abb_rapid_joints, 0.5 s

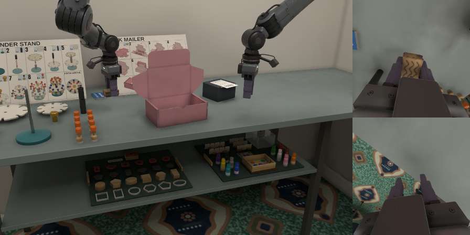R joints -24 63 -52 116 -17 -50 36, 85 -291 122, 0 0 -100, 77 -64 0, 40. L joints 5 16 -22 76 -48 -67 -10, 385 198 84, 1 0 -100, -98 -22 -1, 39. Torso joints 705. Base. Camera -996 374 522, 88 -30 -38, -32 -95 1
T_ROB_R: MoveAbsJ [-23.7,62.6,-51.9,116.4,-16.9,-50.4,35.8], vmax, fine, tool0;
T_ROB_R: g_MoveTo 40.2;
T_ROB_L: MoveAbsJ [4.8,16.5,-21.5,76.3,-48.5,-67.0,-10.2], vmax, fine, tool0;
T_ROB_L: g_MoveTo 39.1;
Set_torso [704.6];
Set_base [0.0,0.0,0.0];

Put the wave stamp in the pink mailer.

T_ROB_R: MoveAbsJ [-23.8,62.6,-52.0,116.5,-16.6,-50.5,35.7], vmax, fine, tool0;
T_ROB_L: MoveAbsJ [-0.7,15.1,-15.4,84.6,-55.4,-72.5,-9.1], vmax, fine, tool0;
T_ROB_L: g_MoveTo 34.2;
Set_base [0.1,0.1,0.0];
